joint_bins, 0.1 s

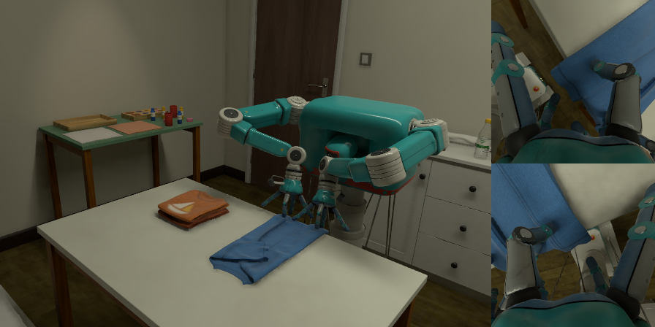R joints 83 39 -94 132 54 -77 -81, 332 -89 12, 29 9 -95, -91 -30 -30, 64, tips 0 -39 124, 96 0 108, 0 39 123, -90 0 114. L joints 88 17 -97 122 -125 97 144, 332 48 8, 47 15 -87, 83 26 50, 64, tips 0 39 123, 95 0 110, 0 -39 123, -92 0 112. Torso joints 374. Base. Camera 1421 646 655, -71 -62 -33, -66 75 3

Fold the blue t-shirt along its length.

127 127 126 131 118 125 133 130 128 128 128 128 128 128 128 128 128 128 128 128 128 128 128 128 128 128 128 131 128 128 128 128 128 128 128 128 128 128 128 128 128 128 128 128
